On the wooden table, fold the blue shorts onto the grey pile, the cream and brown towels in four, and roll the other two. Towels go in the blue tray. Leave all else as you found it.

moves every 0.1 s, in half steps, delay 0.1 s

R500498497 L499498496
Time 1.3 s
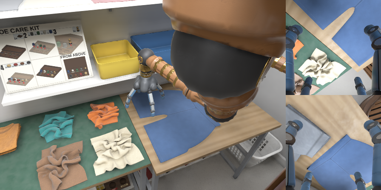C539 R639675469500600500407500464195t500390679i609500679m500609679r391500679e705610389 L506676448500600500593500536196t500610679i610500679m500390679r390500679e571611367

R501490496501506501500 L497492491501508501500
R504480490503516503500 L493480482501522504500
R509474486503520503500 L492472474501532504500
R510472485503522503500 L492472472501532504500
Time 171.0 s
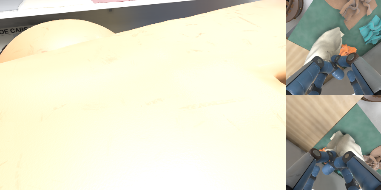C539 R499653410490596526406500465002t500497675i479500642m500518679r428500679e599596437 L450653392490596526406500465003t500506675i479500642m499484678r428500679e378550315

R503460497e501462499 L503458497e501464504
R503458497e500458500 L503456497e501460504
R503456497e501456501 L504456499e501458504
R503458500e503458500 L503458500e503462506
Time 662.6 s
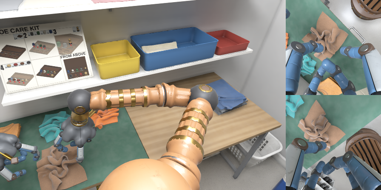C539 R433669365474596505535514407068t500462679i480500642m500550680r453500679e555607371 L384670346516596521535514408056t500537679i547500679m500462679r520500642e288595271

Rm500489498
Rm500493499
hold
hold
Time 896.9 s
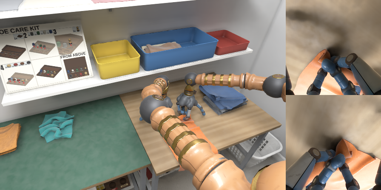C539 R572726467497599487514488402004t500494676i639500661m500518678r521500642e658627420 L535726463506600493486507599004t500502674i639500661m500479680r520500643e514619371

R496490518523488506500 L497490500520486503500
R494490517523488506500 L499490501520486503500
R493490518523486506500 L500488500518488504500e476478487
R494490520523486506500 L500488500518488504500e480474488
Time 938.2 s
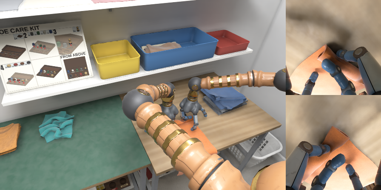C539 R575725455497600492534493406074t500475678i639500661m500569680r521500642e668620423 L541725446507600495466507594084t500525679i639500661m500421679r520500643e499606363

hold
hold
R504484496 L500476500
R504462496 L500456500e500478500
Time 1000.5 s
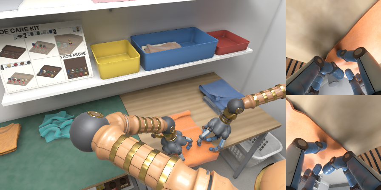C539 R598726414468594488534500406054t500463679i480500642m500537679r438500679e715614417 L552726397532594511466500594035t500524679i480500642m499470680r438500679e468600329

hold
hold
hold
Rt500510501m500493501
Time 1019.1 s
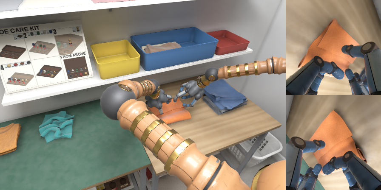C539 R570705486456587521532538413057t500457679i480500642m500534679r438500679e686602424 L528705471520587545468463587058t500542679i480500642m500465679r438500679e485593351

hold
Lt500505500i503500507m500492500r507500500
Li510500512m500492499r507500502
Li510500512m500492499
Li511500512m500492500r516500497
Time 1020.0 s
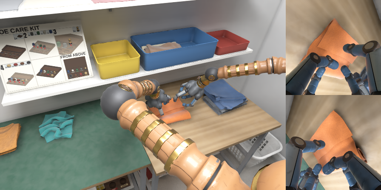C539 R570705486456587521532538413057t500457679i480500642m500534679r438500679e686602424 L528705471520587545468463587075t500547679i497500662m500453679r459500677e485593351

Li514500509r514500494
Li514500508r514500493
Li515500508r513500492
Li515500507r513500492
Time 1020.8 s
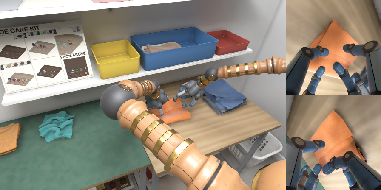C539 R570705486456587521532538413057t500457679i480500642m500534679r438500679e686602424 L528705471520587545468463587075t500547679i532500682m500453679r490500661e485593351

Li517500503r509500494
Li517500503r509500494
Li517500502r509500494
Li517500501r508500494
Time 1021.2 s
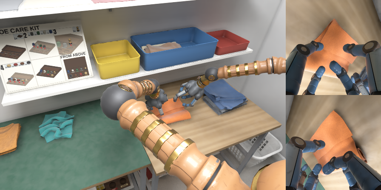C539 R570705486456587521532538413057t500457679i480500642m500534679r438500679e686602424 L528705471520587545469463587075t500547679i552500687m500453679r501500655e485593351

Rt500495500i508500510m500508499r507500502 Li517500500r508500494
Ri510500512 Li517500499r508500494
Ri510500512m500509500r515500497 Li517500499r508500494
Ri511500511m500508500r516500496 Li517500498r508500493
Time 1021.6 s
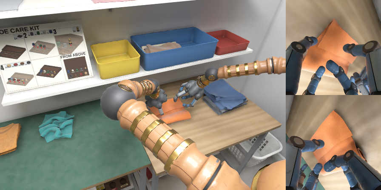C539 R570705486456587521532538413066t500454679i485500649m500539678r442500680e686602424 L528705471520587545468463587075t500547679i572500688m500453679r511500648e485593351

Ri512500511m500506501r516500496 Li517500497r508500493
Ri512500510r515500495 Li517500496r507500493
Ri513500510r515500494 Li517500496
Ri513500509r514500494 Li517500495
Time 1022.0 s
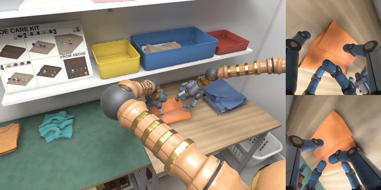C539 R570705486456587521532538413075t500453679i498500662m500547679r461500676e686602424 L528705471520587545468463587075t500547679i593500685m500453679r520500640e485593351

Ri514500509r514500493 Li514500495
Ri514500508r513500493 Li511500495
Ri515500508r512500494 Li510500495
Ri515500507r511500495 Li511500494
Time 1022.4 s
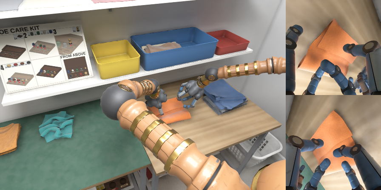C539 R570705486456587521532538413075t500453679i514500673m500547679r478500667e686602424 L528705471520587545468463587075t500547679i611500679m500453679r522500637e485593351

Ri516500506r510500495 Li511500494
R502500493499500496500i516500506r510500495 L504500493497500500500i511500494
R500504486494502491500i516500505r510500495 L507504487491500503500i511500493
R500506483493502490500i517500504r509500495 L510506485487498504500i510500493
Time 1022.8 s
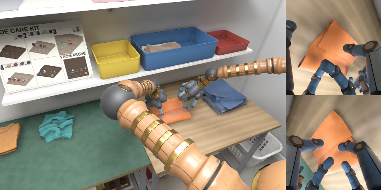C539 R570705486457588521532537413075t500453679i533500682m500547679r491500661e685602424 L528705471520588544468463588075t500547679i624500672m500453679r522500637e485593351

R500506483494502489500i517500503r509500494e466498502 L512506483487498504500i509500493
R502506482493502487500i517500503r509500494e463498502 L512506483487498504500i509500493
R500506480492500489500i517500502r509500494e466504502 L512506483487498504500i507500495
R500506483492500489500i517500501r509500494e467508501 L510508485486500505500
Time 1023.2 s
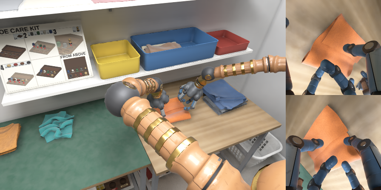C539 R570707482465592517533529410075t500453679i553500687m500547679r502500655e680600424 L530707467517592535468471590075t500547679i635500664m500453679r522500637e488592354

R500506483493502487500i517500500r508500494 L510508485486500505500
R502508482493502487500i517500499r508500493 L514508483487498504500
R499506482493502487500i517500498r508500493 L512506483487498504500e528504523
R499506482493502487500i517500498r508500493 L510506485486498505500e531504523
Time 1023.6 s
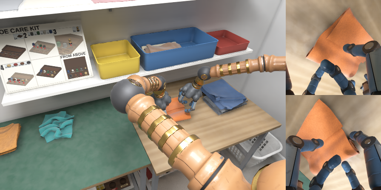C539 R570709478473596511535521408075t500453679i574500688m500547679r512500647e674600424 L533709464514596526468480593075t500547679i639500661m500453679r522500637e492592358

R502506482492502489500i517500497r508500493 L513506485486498505500
R502508482492502489500i517500496r506500494 L512508483487498504500
R500508483493500487500i517500495 L512508483487500504500
R499508482494500489500i516500495 L510508485486500505500
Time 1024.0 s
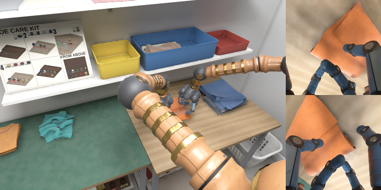C539 R571712475482598506535512407075t500453679i594500684m500547679r521500639e668600424 L535711460510598516467488594075t500547679i639500661m500453679r522500637e497592361

R502506482494502489500i515500494 L510506485487498507500
R502506482493502487500i513500494 L512506483489498506500
R500508483492502489500i512500494 L512506483487498504500
R500506486494502491500i512500493 L510506487489500503500
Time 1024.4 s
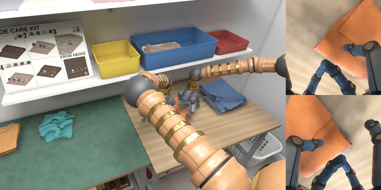C539 R571714471491600501534504406075t500452679i613500678m500547679r522500637e662602423 L537713457506600506467496594075t500547679i639500661m500453679r522500637e501593365

R500502492497500494500i512500493
Ri512500493
Ri512500492
Ri511500492
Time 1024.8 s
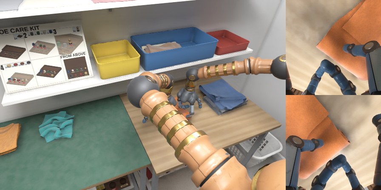C539 R571715469496600498534499406075t500452679i627500670m500547679r522500637e658603423 L538715455505600501467501594075t500547679i639500661m500453679r522500637e504595366

R501504499501500501500i509500493 L500504497
R501514499 L500514497501500501500
R503522497503500500500e486514497 L501522499
R500522497 L501524499503500500500e500540503
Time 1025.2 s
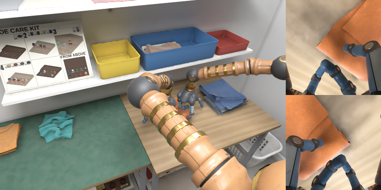C539 R571716469495600498534500406075t500452679i638500662m500547679r522500637e659604423 L537716455505600502467500594075t500547679i639500661m500453679r522500637e504596366

R500520497503500503500 L503524497e499540499
R501524496 L500524497504498501500e504532504
R504524496503500500500 L501522499
R501522496503500500500 L501520499
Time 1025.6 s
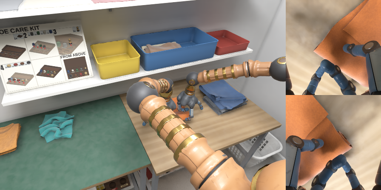C539 R571722469494600500534502406075t500452679i639500661m500547679r522500637e658606423 L538722455504600503466498594075t500547679i639500661m500453679r522500637e503601366

R500514497 L500516497503500500500
R500508497
L500500497
hold
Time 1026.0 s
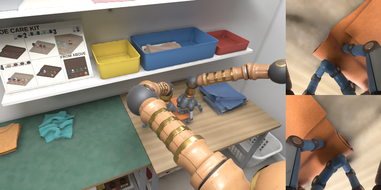C539 R571726469494600501534503406075t500452679i639500661m500547679r522500637e658609423 L538726455504600505466497594075t500547679i639500661m500453679r522500637e503603366

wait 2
Lt500495500m500505500
Lt500491503m500507501
Lt500490503
Lt500488501m500507501
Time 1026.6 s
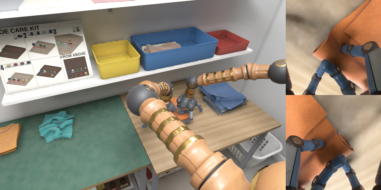C539 R571726469494600501534503406075t500452679i639500661m500547679r522500637e658609423 L538726455504600505466497594068t500543680i639500661m500456679r522500637e503603366

Lt500485497m500507501
Lt500488497m500507501
Lm500508500
Lm500509499
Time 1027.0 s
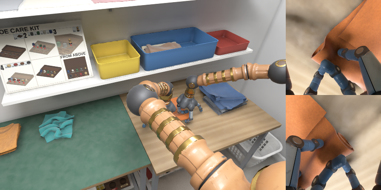C539 R571726469494600501534503406075t500453679i639500661m500547679r522500637e658609423 L538726455504600505466497594044t500527679i639500661m500464681r522500637e503603366

Lm500509498
hold
hold
Rt500509504m500493502
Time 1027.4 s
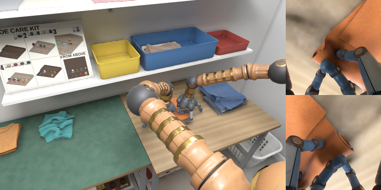C539 R571726469494600501534503406075t500453679i639500661m500547679r522500637e658609423 L538726455504600505466497594033t500525679i639500661m500473679r522500637e503603366

hold
Rt500511502
Rt500517497m500493501
Rm500492500
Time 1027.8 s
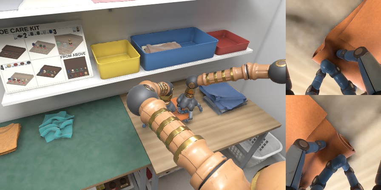C539 R571726469494600501534503406061t500461682i639500661m500541681r522500637e658608423 L538726455504600505466497594032t500525679i639500661m500474679r522500637e503603366

Rm500491499
Rm500490499
Rm500490499
Rm500489498
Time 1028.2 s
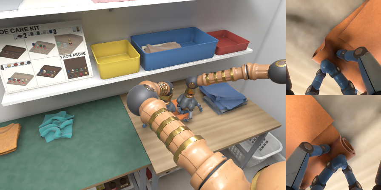C539 R571726469494600501534503406038t500474679i639500661m500533681r522500637e658609423 L538726455504600505466497594032t500525679i639500661m500474679r522500637e503603366

Rm500491497
Rm500497498
Rm500501500
Rm500502500
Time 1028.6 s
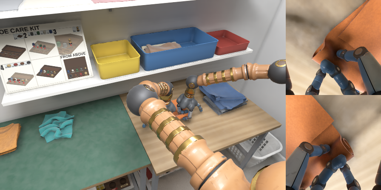C539 R571726469494600501534503406029t500475679i639500661m500523679r522500637e658609423 L538726455504600505466497594032t500525679i639500661m500474679r522500637e503603366

L501498499499500501500
R501498499497500500500 L501498499497500500500
hold
hold
hold
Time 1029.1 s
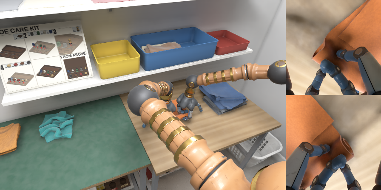C539 R571726469494600500534502406030t500475679i639500661m500525679r522500637e657609423 L538726455504600503466498594032t500525679i639500661m500474679r522500637e504604366

Lt500490500m500507500
hold
Lt500490500m500507500
Lt500493499m500507499
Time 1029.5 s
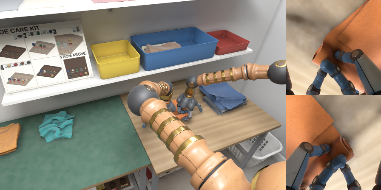C539 R571726469494600500534502406030t500475679i639500661m500525679r522500637e657609423 L538726455504600504466498594021t500518680i639500661m500478680r522500637e504604366

Lm500507499
Lm501507499
Lm501509498
hold
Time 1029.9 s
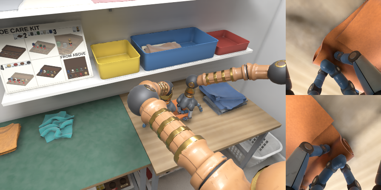C539 R571726469494600500534502406030t500475679i639500661m500525679r522500637e657609423 L538726455504600504466498594018t500516681i639500661m499480682r522500637e504604366

hold
Rt500510501m500493500
hold
Rt500511499m500493500
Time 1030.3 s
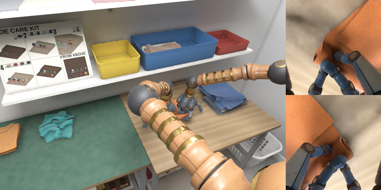C539 R571726469494600500534502406024t500479680i639500661m500523679r522500637e657609423 L538726455504600503466498594016t500517681i639500661m499481682r522500637e504604366

Rm500493499
Rm500493499
Rm500493499
hold
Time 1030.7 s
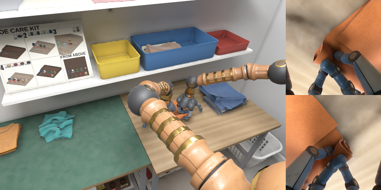C539 R571726469494600500534502406014t500485680i639500661m499518680r522500637e657609423 L538726455504600503466498594016t500517681i639500661m499481682r522500637e504604366

hold
hold
R501488496503500500500 L501488496501500501500
R503478492507500502500 L502478493506500503500
R504472490508500503500 L503472492508500503500
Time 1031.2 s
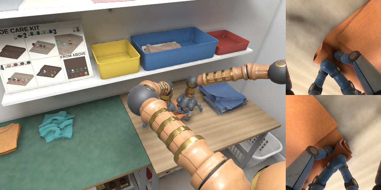C539 R571725469494600500534502406013t500484680i639500661m499517681r522500637e658608423 L538725455504600504466498594015t500516681i639500661m500482682r522500637e503603366

R506470489506500503500 L503470489507500502500
R504468490506500503500 L504470490507500502500e494474494
R503474492507500502500 L503474494506500503500
R503484494504500501500e497488500 L501484496
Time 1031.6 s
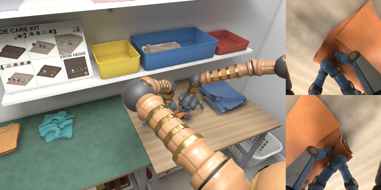C539 R572719467492600506534508406013t500484680i639500661m499517681r522500637e663602424 L538719454502599510466491594014t500516680i639500661m500482681r522500637e500595364

hold
hold
hold
hold
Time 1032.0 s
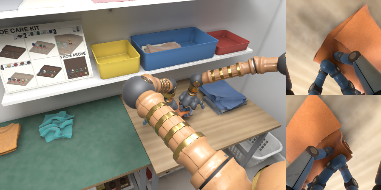C539 R572717467492599508534510406013t500484680i639500661m499517681r522500637e663599424 L538717454501599511466491594014t500516680i639500661m500482681r522500637e500593364

hold
hold
R503498500
L500498497
hold
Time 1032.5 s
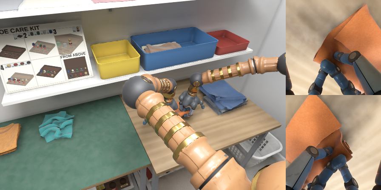C539 R572717467492599508534510406013t500484680i639500661m499517681r522500637e663599424 L538717454501599511466491594014t500516680i639500661m500482681r522500637e500593364

hold
R506478483 L504478484503500500500
R510458470503500500500 L509458472
R512448466 L510448468
R512452466e514462497 L512452469501500501500e494464489
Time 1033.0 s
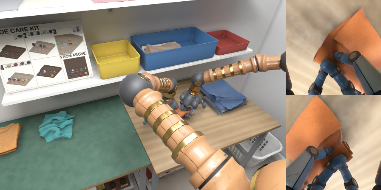C539 R573713464492599509534511406013t500484680i639500661m499517681r522500637e666595424 L539713451501599512466489593014t500516680i639500661m500483681r522500637e498589361

R512454469501500501500 L510454470501500501500e497460489
R512454469 L512454472
R512454469500500500500 L512454472500500500500e482484481
R512452469 L509454469e475492477
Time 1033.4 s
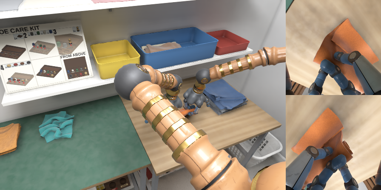C539 R576703457491599510534513407013t500484680i639500661m499517681r522500637e671584423 L542702444501599513466488593014t500516680i639500661m500483681r522500637e496578357

R510452468500500500500 L509454469501500501500e480488480
R512454466503500500500 L512454469e489478483
R513456465 L513456465500500500500e487480481
R515458461 L513458462e476496476
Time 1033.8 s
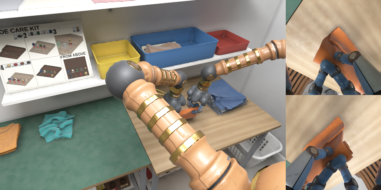C539 R578692450490599512533514407013t500484680i639500661m499517681r522500637e676574421 L544692438500599515466486593014t500516680i639500661m500483681r522500637e491572352

R515460461e530496499 L515460461501502499500e478498477
R515462461500500500500e534506500 L515462461e476502478
R516462459 L515460461500500500500e476508478
R515460461e524494496 L516460459e482500481
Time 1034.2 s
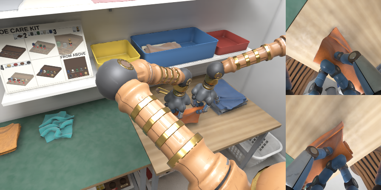C539 R581683442490599512533515407013t500484680i639500661m499517681r522500637e682570420 L547683430500599516467485593014t500516680i639500661m500483681r522500637e486569345

R513460459501500501500e531510500 L515460458501500501500e479508481
R515462458e533520502 L513462459e478510480
R515460461e530520502 L515462461
R515460461501498499500e520502497 L515460461500500500500e486500483
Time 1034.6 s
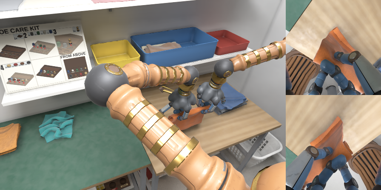C539 R584675433489598514533516407013t500484680i639500661m499517681r522500637e690568419 L550675421499599517467484593014t500516680i639500661m500483681r522500637e481569339

R515462461e517496497 L516460459e480514483
R513462459500500500500e523512500 L515462458500500500500e486504483
R515464455501500501500e521510499 L516466456501500501500e490498484
R519468451e516490493 L518468452501500501500e483518486
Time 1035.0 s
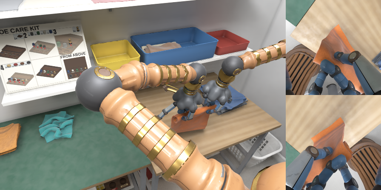C539 R587666425489598515534517407013t500484680i639500661m499517681r522500637e695569418 L553666412499598518467483593014t500516680i639500661m500483681r522500637e477567334

R520470449503500500500e514492495 L520468449501500501500e483514486
R519470448e517518503 L518470449501500501500e493492484
R518470449e516514502 L518472449501500501500e492494486
R516472454501500501500 L518474452e485520490
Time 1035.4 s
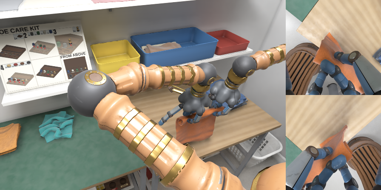C539 R591659414488598517534520408013t500484680i639500661m499517681r522500637e700568417 L557659401498598520467480592014t500516680i639500661m500483681r522500637e475567330

R510484470 L510482470500500500500e486530497
R503494489 L504494490e496516504
hold
hold
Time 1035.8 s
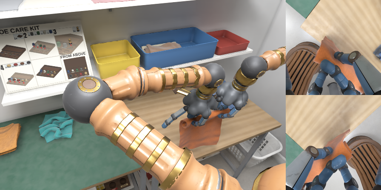C539 R593655407488598518533521408013t500484680i639500661m499517681r522500637e702566416 L559655395498598521467479592014t500516680i639500661m500483681r522500637e472570328

hold
hold
hold
hold
